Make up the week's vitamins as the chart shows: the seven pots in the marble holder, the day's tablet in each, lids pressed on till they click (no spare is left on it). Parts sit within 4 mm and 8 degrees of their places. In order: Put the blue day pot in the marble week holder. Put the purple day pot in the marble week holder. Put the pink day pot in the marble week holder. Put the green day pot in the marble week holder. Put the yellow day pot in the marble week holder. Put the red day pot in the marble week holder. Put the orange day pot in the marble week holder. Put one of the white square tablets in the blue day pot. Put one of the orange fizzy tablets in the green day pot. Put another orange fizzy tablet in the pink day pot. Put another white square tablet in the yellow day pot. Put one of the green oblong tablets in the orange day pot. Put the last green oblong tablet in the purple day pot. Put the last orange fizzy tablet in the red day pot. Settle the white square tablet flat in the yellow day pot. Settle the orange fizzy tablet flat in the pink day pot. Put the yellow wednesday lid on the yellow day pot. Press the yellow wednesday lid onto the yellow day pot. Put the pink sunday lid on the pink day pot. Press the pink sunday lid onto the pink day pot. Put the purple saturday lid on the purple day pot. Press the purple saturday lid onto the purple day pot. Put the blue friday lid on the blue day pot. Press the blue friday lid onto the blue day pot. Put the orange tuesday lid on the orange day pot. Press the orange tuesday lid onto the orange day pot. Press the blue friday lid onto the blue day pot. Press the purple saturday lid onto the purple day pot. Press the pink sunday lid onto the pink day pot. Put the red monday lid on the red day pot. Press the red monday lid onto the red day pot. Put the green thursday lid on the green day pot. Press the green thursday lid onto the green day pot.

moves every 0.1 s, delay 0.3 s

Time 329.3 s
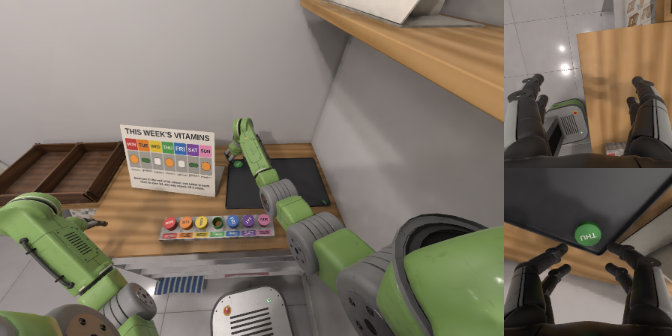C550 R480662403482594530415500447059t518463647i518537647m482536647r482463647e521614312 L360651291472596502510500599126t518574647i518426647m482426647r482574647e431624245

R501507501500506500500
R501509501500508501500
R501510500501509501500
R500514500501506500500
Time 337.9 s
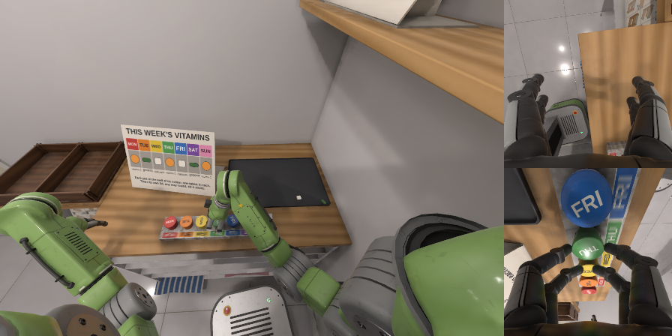C549 R462662318464593499504500400046t518469647i518532646m482515643r482484643e530639268 L360651291472596503510500599126t518574647i518426647m482426647r482574647e431625246

Rt501499500i500501500m500513502r500487502
Rm500507501
hold
R501498499r500498500
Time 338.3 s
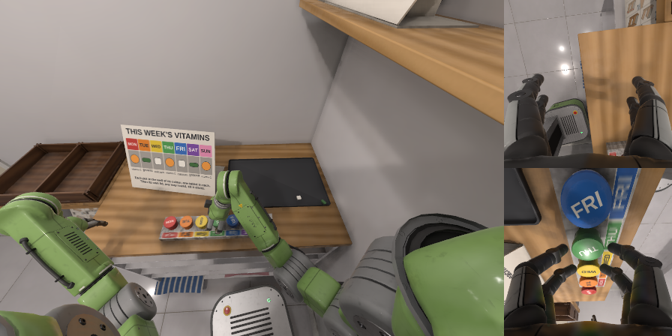C549 R462662318464593499504500400059t518463647i518538646m482530646r482470646e531639268 L360650291472596503510500599126t518574647i518426647m482426647r482574647e431625246

R501493499
R501487500
R501484506
R500486512
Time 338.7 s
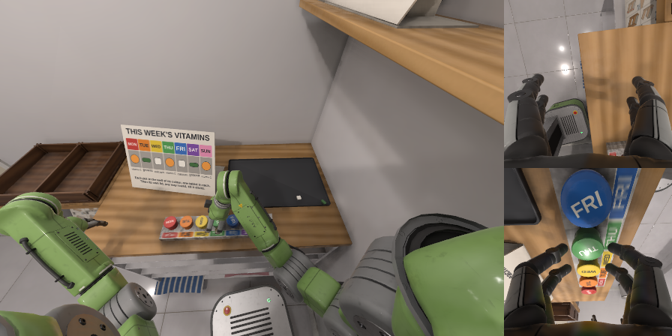C549 R462662318464593499504500400058t519463647i518537646m482536647r482464646e530639268 L360650291472596503510500599126t518574647i518426647m482426647r482574647e431625246

R499492518
R499499521
R500508516
R501515507
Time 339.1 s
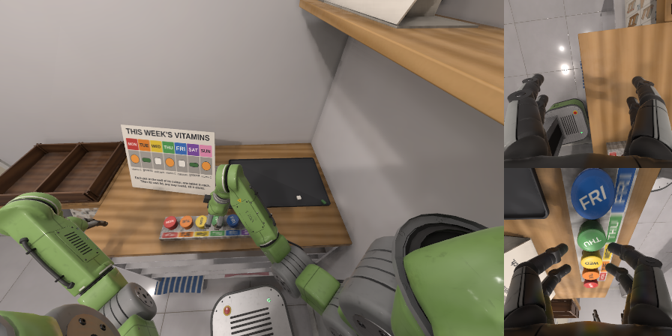C549 R462656320464593499504500400058t519463647i518537646m482536647r482463646e528636271 L360650291472596503510500599126t518574647i518426647m482426647r482574647e431625246

R501517501
R502518499
R502521499i500499502
R503522501
